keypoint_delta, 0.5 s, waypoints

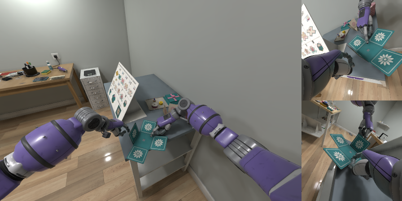R 66 542 401, -9 99 -7, -99 -10 -8, 0, tips 32 78 95, 29 110 121, 5 40 64, -10 37 59. L -166 488 336, -5 99 -10, -49 -11 -87, 0, tips 32 -78 94, 29 -110 121, 5 -40 64, -9 -37 59. Base. Camera 543, 0 60 80, 100 0 0

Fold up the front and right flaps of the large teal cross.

R497504500507499499507500499t500500500i499494502m500500500r500500500 L522502389499501500499501500t500500500i500500500m500500500r500500500 B500500500
